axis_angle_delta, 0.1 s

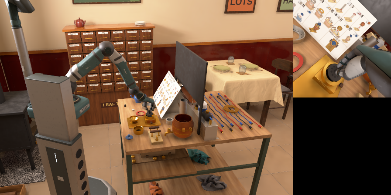R 439 -420 103, 8 0 -100, 59 -81 4, 4, tips 15 37 124, 21 56 125, 4 56 124. Base. Camera -1069 -942 974, 85 31 -43, 33 -94 -1

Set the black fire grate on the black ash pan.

position: 0.0 0.0 -0.6; rotation: 0.45 -0.60 0.66 0.1; gripper: 0.0; thumb: 0.1 0.9 -0.3; index: -0.1 -0.8 -0.3; middle: 0.0 -0.3 -0.1
base: 0.0 0.0 0.0
